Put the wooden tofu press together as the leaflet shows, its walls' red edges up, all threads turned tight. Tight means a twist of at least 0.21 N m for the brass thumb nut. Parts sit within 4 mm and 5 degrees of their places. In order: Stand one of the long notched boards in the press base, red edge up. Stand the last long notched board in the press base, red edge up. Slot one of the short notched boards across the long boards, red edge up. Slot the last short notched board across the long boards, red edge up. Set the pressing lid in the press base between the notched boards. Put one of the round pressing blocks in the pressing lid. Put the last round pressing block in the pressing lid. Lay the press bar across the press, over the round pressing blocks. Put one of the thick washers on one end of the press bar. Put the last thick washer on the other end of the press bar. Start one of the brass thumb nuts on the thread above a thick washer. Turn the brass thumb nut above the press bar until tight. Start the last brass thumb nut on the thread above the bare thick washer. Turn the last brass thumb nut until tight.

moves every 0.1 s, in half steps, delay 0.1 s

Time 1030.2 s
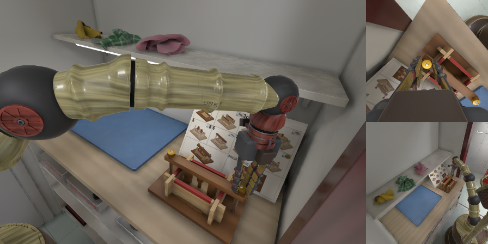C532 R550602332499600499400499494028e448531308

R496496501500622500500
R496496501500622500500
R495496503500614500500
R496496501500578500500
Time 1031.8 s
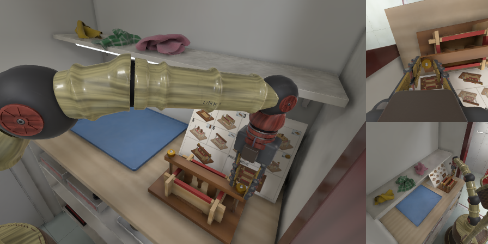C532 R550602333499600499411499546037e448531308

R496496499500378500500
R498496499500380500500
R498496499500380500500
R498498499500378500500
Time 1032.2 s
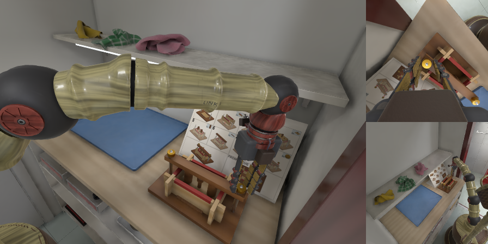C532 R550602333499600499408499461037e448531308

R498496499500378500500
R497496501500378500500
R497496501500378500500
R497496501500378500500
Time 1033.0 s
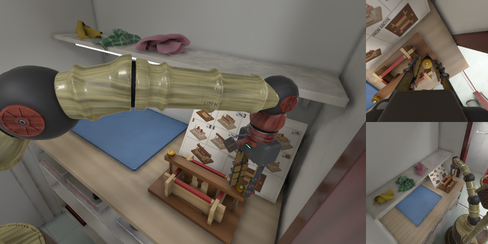C532 R550602333499600500557500418037e448531308

R497496501500378500500
R496496501500380500500
R496496501500380500500
R496496501500378500500
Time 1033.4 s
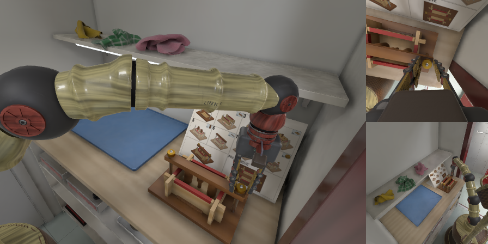C532 R550602333499600500598501480037e448531308

R496496499500378500500
R496496499500378500500
R496496499500378500500
R496496501501380498500
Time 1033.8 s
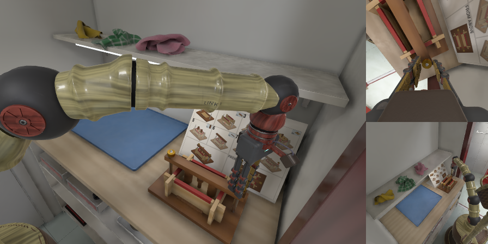C532 R550602333499600499569501572037e448531308

R496496501501380498500
R494496498500386500500
R496496499500428500500
R498496499500472500500
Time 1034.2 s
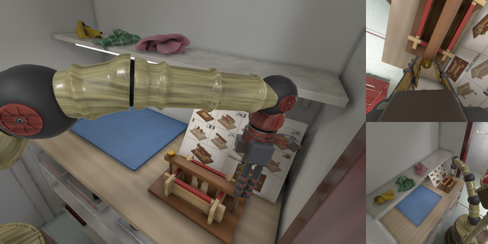C532 R549602333499600499505501600037e447531308

hold
hold
R496498499500504500463
R496498499500506500500
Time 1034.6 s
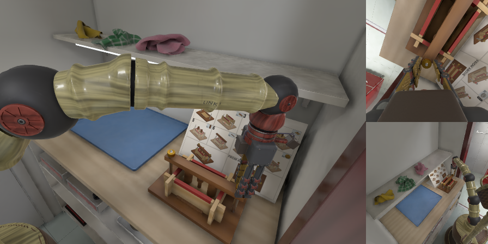C532 R550602333499600499500501600037e448531308

R496496501500508500500
R496496501500516500500
R497496501501554498500
R497496501501594498500
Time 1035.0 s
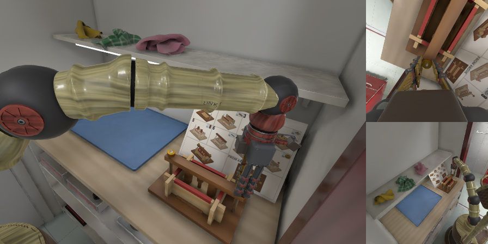C532 R550602333499600499511501599029e448531308

R497496501500614500500
R497496501500620500500
R497496501500620500500
R497496501500620500500
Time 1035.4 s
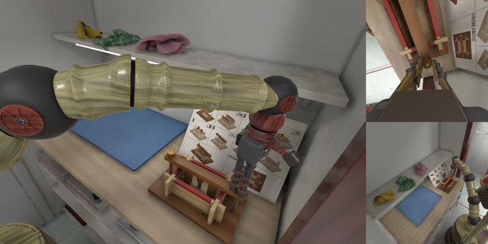C532 R550602333499600499581501559028e447531308

R497496501500620500500
R498496499500620500500
R498496499501620498500
R498496499501620498500
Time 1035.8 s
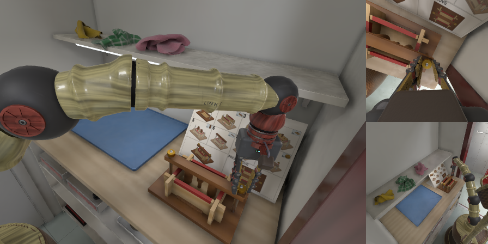C532 R550602333499600499597501476028e448531308

R496496499501620498500
R496496499501620498500
R496496499500620500500
R496496499500620500500
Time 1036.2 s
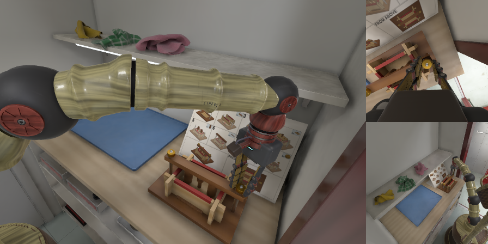C532 R550603333500600500544500410028e448531308

R496496499500620500500
R496496499501620498500
R496496501501620498500
R496496501500620500500
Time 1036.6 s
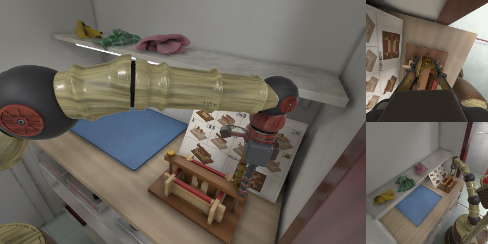C532 R550603332500600499450499413028e447531308

R496496501500620500500
R496496501500620500500
R496496501500620500500
R496496501501620498500
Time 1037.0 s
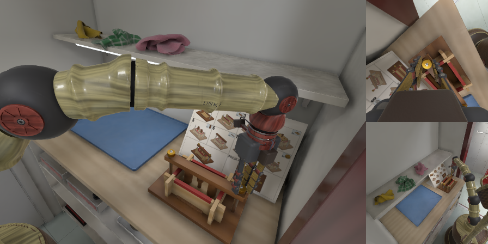C532 R550603332499600499401499483028e448531308

R496496501501620498500
R496496501501620498500
R496496501501620498500
R495496503501614498500
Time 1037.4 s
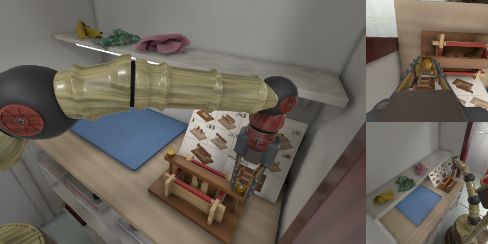C532 R550603332499600499417500556028e447531308

R496496501501580498500
R496496501500542500500
R496496501500516500500
hold
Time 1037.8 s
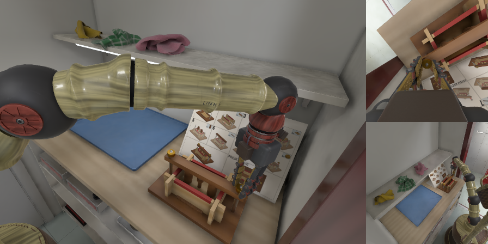C532 R550603333499600499454500589028e447531308

hold
R496496501500496500510
R496496501500492500509
R496496501500492500500
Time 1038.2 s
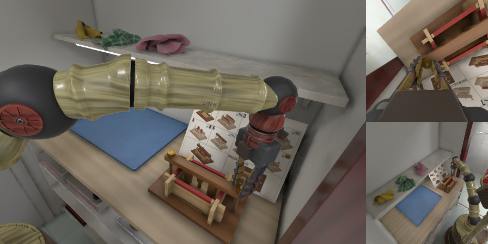C532 R550603333499600499453500588028e447531308

R496496501500484500500
R496496501500446500500
R498496499500404500500
R499496497500382500500
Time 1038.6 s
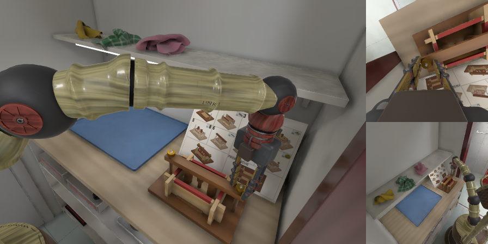C532 R549603333499600499431500572037e447531308

R499496497500378500500
R499496497500378500500
R498496499500378500500
R498496499500378500500
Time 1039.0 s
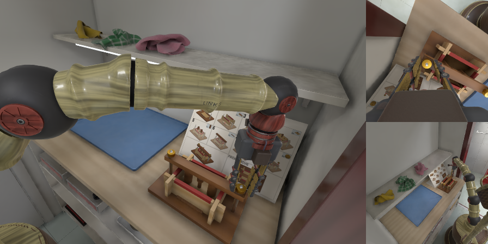C532 R550603332499600499400499492037e447531308

R498496499500378500500
R498496499500378500500
R497496501500378500500
R497496501500378500500
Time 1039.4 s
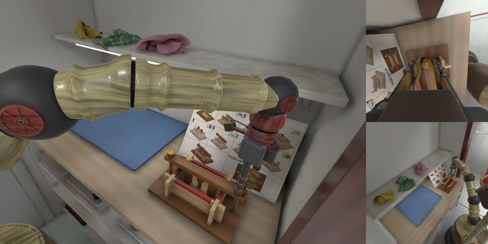C532 R550603332500600499443499418037e448531308

R496496501500378500500
R496496501500380500500
R497496501500380500500
R497496501500378500500
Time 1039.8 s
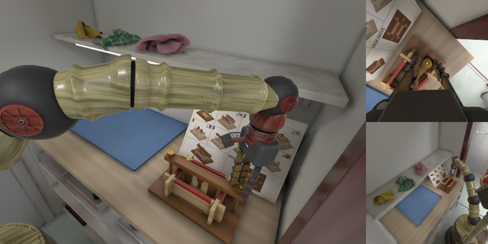C532 R550602333499600500527500404037e448531308

R496498501500378500500
R496498501498378499500
R496496499498386499500
R496496501500428500500
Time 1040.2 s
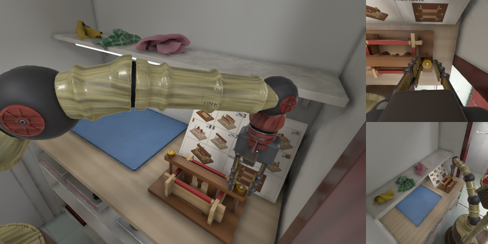C532 R550603333499600499592500460037e448531308

R496496499500472500500
hold
hold
R497496501501504498463
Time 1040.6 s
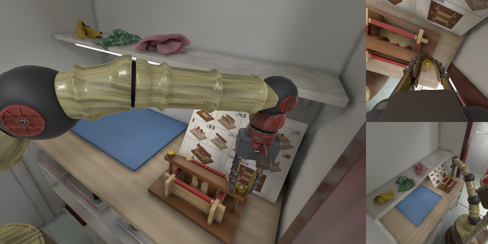C532 R550603333499600499598501482037e448531308

R497496501501506498500
R496496501500508500500
R498496499500516500500
R498496499500552500500
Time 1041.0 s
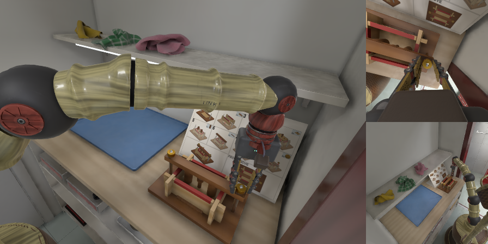C532 R550603333500600499597500477030e447531308

R496496499500594500500
R496496499500616500500
R496496499501620498500
R496496499501620498500
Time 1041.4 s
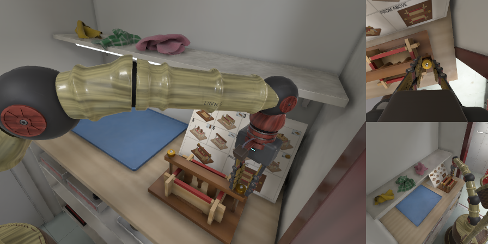C532 R550603333499600499562500421028e448531308

R494496498500620500500
R494496498500620500500
R494496500500620500500
R494496500500618500500
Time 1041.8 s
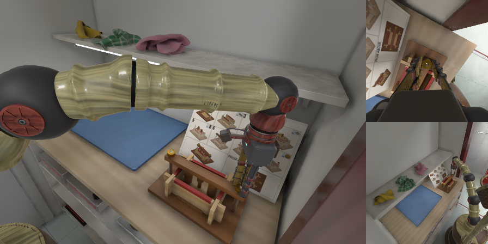C532 R550603332500600499479499402028e448531308

R494496500501618498500
R494496500501620498500
R494496500503620499500
R495496503503620499500
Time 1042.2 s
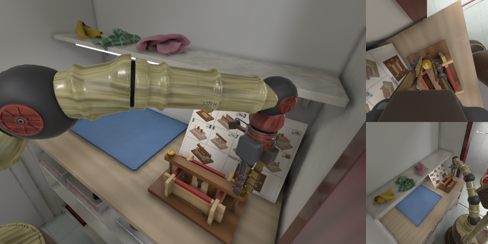C532 R550603332500600499412499453028e447531308

R495496503501620498500
R495496503501620498500
R496496501500620500500
R496496501502622501500
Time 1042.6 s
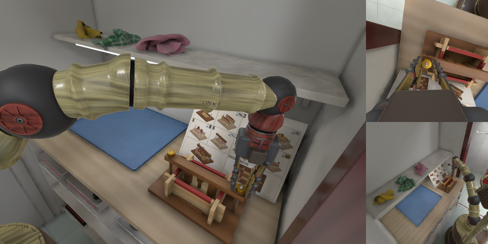C532 R550603333500600499407500536028e447530308

R494496500500616500500
R494496500500582500500
R496496501500544500500
R494496500500518500500
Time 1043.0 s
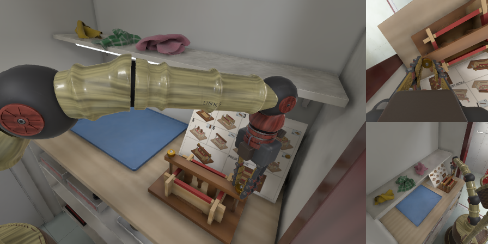C532 R550603333499600499451500587028e447531308

hold
hold
R494496500500506500500
R494496500500508500500
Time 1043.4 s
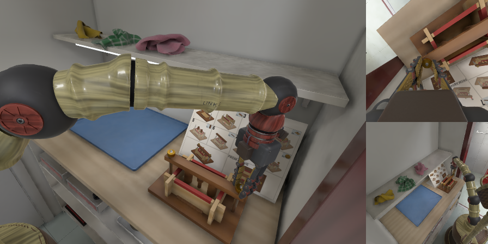C532 R550603333500600499454501589028e447530308

hold
hold
R494496500499504502500
R494496500499508502500
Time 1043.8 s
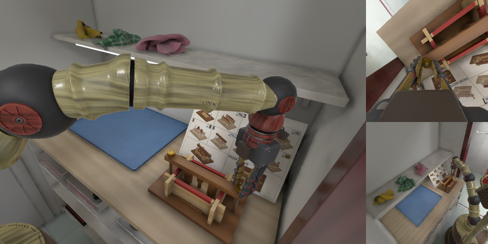C532 R550603333500600499457501590028e447530308

hold
hold
R496496501500502500510
R496496501500502500509
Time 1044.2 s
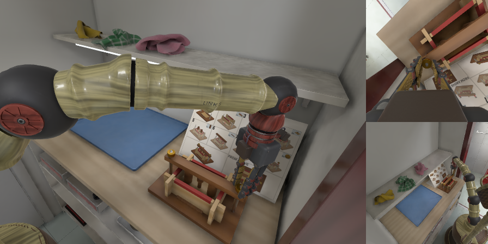C532 R550603333499600499460501592027e447531308

hold
hold
hold
hold
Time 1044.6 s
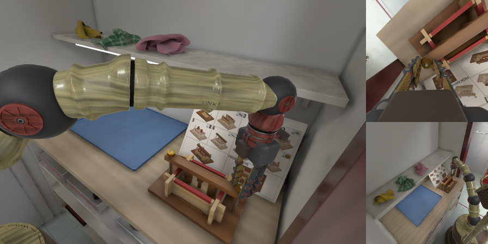C532 R549603333499600499461501592037e447531308

R496496499500492500500
R496496499500450500500
R496496499500406500500
R498496499500386500500
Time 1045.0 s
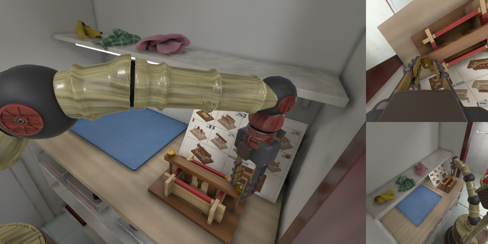C532 R549603333499600499440500580037e447531308

R499496497500382500500
R499496497500380500500
R496496499500388500500
R496496501500428500500
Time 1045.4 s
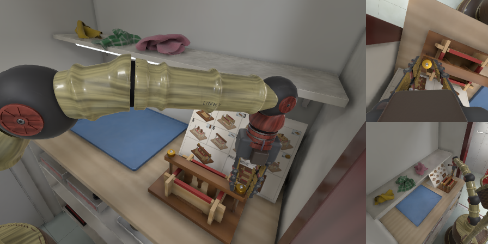C532 R550603332499600499400500507037e447531308

R496496501500472500500
R498496499
hold
R498496499500502500463
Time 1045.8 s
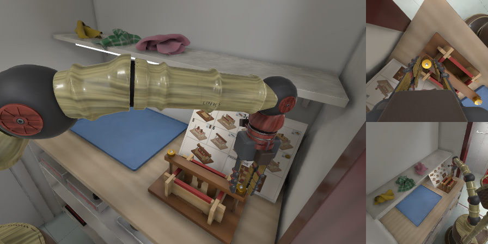C532 R550603332499600499401499485037e447531308

hold
hold
hold
hold
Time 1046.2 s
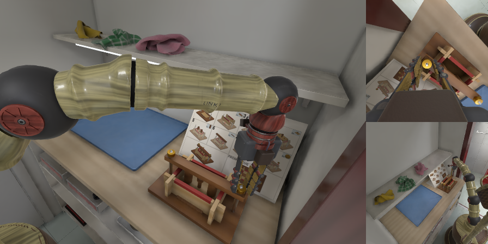C532 R550603333499600499401499486029e448531308

hold
hold
hold
R496496499500504500500
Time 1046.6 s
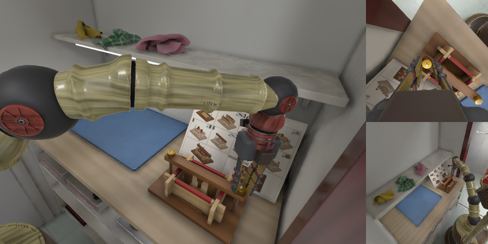C532 R550603332499600499401499486028e448531308

R496496499501534498500
R496496499501568498500
R496496499500590500500
R494496498500596500500
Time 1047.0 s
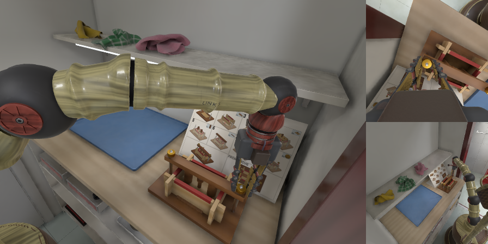C532 R550603333500600499401500516028e447530308

R496498501500590500500
R494498500500580500500
R494498500500556500500
R496496501500532500500
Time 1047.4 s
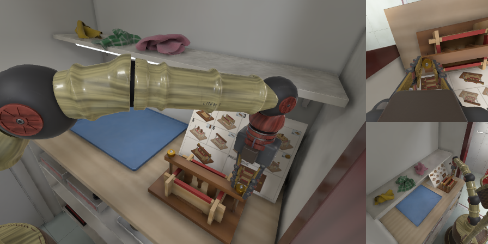C532 R550603333499600500428500569028e447531308

R496496501500516500500
hold
hold
R494496498500502500511
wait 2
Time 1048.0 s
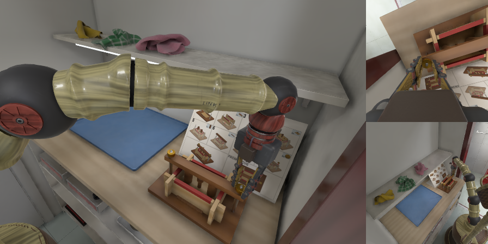C532 R550603333500600500435500576027e447530308

hold
hold
R496496501
hold
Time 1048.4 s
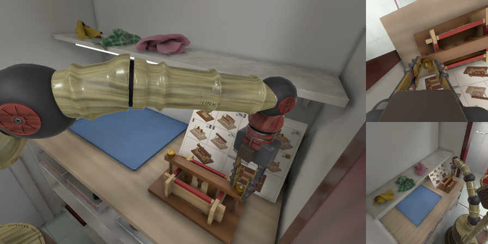C532 R549603332499600500435500576039e447530308

hold
hold
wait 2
R496494499
hold
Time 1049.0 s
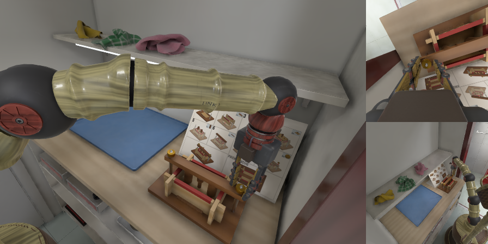C532 R549603333499600499435500576039e447530308

R498488499
R498482499
R496472501
R494466500500498500500
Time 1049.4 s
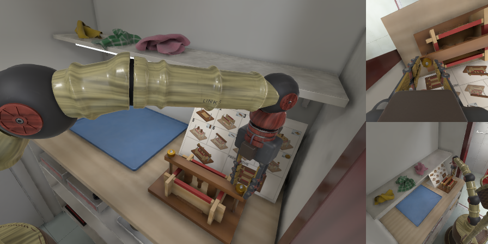C532 R550600333499600500435500576039e447530308

R488462505500496500500
R477466512500490500500
R447476533500474500500
R415486554498458499500
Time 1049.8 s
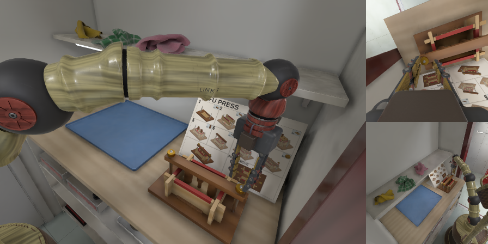C532 R547594334499600500431500573039e446529308

R390492567498448499500
R384494572500444500500
R384496572499444502500
R384498572499442502500
